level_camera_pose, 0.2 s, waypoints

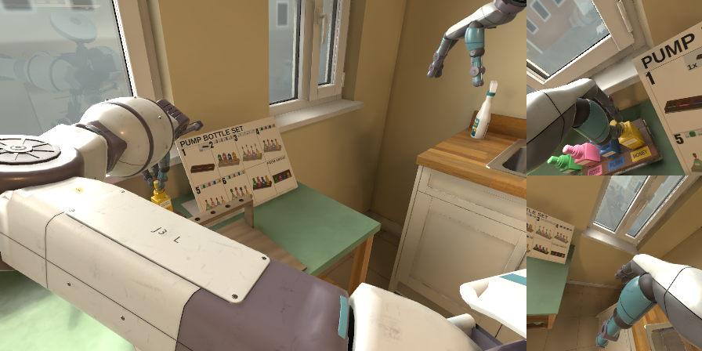R 499 135 814, 0 100 0, -24 0 97, 119, tips 21 -14 152, 30 130 154, 6 130 155. L -331 431 804, -5 100 2, 80 6 -60, 7, tips 22 -42 153, 34 -67 154, 9 -71 154. Base. Camera 1455, -1 46 89, 100 2 0
R625534454500600500476500597119t500500500i500500500m500500500 L417608451495600502580506440007t500500500i500500500m500500500 B500500500

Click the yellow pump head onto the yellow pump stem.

L417608451494600502580506440000t502487496i498506498m500507497
